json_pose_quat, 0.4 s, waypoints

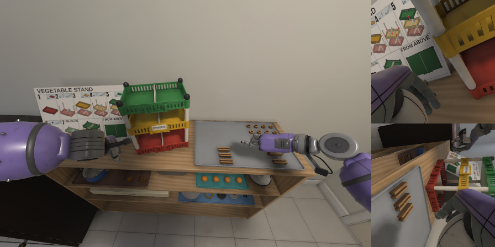R 503 -216 128, 73 16 -66, -21 98 1, 70, tips 16 -12 123, 15 102 125, 6 43 74, -10 40 66. L 350 345 97, 0 0 -100, -77 -64 0, 26, tips 15 -26 124, 23 -68 125, 6 -67 126, -10 -40 66. Base. Head 11 42. Camera 112 16 539, 73 14 -67, 19 -98 0
{"right": {"position": [0.503, -0.216, 0.128], "rotation": [0.409, -0.095, 0.907, 0.046], "gripper": 0.070, "thumb": [0.016, -0.012, 0.123], "index": [0.015, 0.102, 0.125], "middle": [0.006, 0.043, 0.074], "ring": [-0.010, 0.040, 0.066]}, "left": {"position": [0.350, 0.345, 0.097], "rotation": [0.002, -0.906, 0.424, 0.000], "gripper": 0.026, "thumb": [0.015, -0.026, 0.124], "index": [0.023, -0.068, 0.125], "middle": [0.006, -0.067, 0.126], "ring": [-0.010, -0.040, 0.066]}, "base": [0.000, 0.000, 0.000], "head": [0.186, 0.731]}

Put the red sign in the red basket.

{"right": {"position": [0.539, -0.355, 0.083], "rotation": [0.406, -0.063, 0.911, 0.031], "index": [0.015, 0.106, 0.124], "middle": [0.006, 0.044, 0.073], "ring": [-0.010, 0.040, 0.065]}, "left": {"ring": [-0.009, -0.040, 0.066]}}
